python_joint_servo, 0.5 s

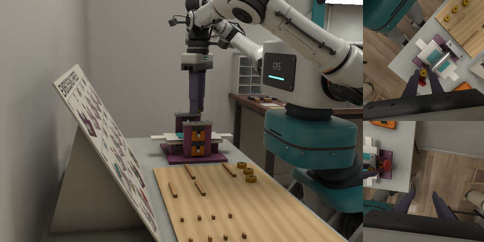R joints 152 70 -118 118 -57 108 -132, 313 -325 993, 0 0 -100, 1 -100 0, 60. L joints 124 -4 -100 85 -55 82 47, 354 -96 924, 0 0 -100, 60 80 0, 30. Torso joints 219. Base. Camera 602 976 1122, -18 -96 -21, -98 18 2
right.servo_j([2.659, 1.218, -2.060, 2.068, -0.995, 1.887, -2.299])
right.gripper.move(0.060)
left.servo_j([2.164, -0.076, -1.747, 1.488, -0.953, 1.433, 0.816])
left.gripper.move(0.030)
torso.move(0.219)
base.move(0.000, 0.000, 0.000)

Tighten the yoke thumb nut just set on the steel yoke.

right.servo_j([2.658, 1.218, -2.060, 2.068, -0.996, 1.886, -2.299])
left.servo_j([2.271, -0.097, -1.859, 1.496, -0.827, 1.340, 1.577])
left.gripper.move(0.000)
